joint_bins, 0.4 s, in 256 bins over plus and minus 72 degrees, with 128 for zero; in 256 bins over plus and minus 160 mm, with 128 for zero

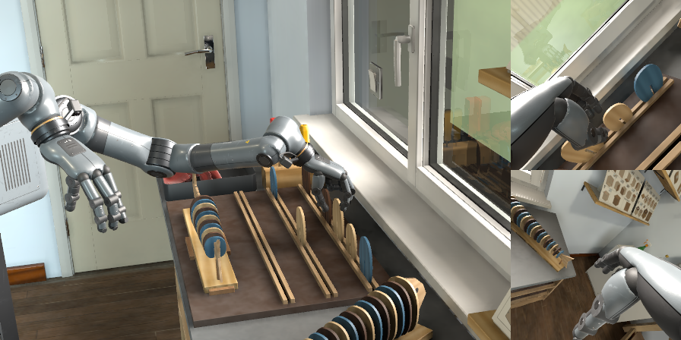R joints 80 61 -42 90 -111 92 -139, 605 -134 1208, 0 0 -100, 100 0 0, 96, tips 17 -13 122, 29 106 123, 6 107 125, -18 107 121. L joints 21 53 0 80 28 -69 35, 625 592 960, 7 5 -100, -81 -58 -9, 26, tips 17 -25 123, 25 -68 125, 6 -68 124, -13 -40 66. Torso joints 662. Base. Camera 1608 -945 1727, -58 73 -34, 79 61 -5

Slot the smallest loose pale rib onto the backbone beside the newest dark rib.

128 128 128 128 128 128 128 255 128 128 128 128 128 128 128 128 128 128 128 128 146 121 116 100 115 134 141 70 128 128 128 128 128 128 128 128 128 128 128 128 128 128 128 128
